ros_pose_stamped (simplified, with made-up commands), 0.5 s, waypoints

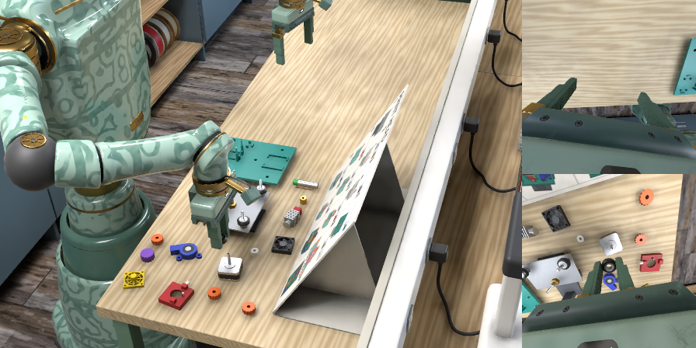R 480 -299 85, 1 -1 -100, 0 -100 1, 24. L 432 317 151, 1 0 -100, -29 -96 0, 110. Base. Camera 973 -1252 1055, -31 73 -61, 94 34 -6
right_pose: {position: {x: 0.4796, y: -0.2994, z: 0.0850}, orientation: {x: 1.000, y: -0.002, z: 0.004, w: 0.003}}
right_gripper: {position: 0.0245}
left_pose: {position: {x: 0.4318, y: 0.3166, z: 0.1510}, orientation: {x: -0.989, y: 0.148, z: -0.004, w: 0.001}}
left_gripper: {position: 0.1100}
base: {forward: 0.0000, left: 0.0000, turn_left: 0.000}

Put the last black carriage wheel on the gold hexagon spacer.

right_pose: {position: {x: 0.4507, y: -0.1895, z: 0.0910}, orientation: {x: 1.000, y: -0.001, z: 0.002, w: 0.000}}
right_gripper: {position: 0.0199}
left_pose: {position: {x: 0.4319, y: 0.3170, z: 0.1508}, orientation: {x: -0.989, y: 0.148, z: -0.004, w: 0.001}}
base: {forward: 0.0001, left: 0.0002, turn_left: 0.000}
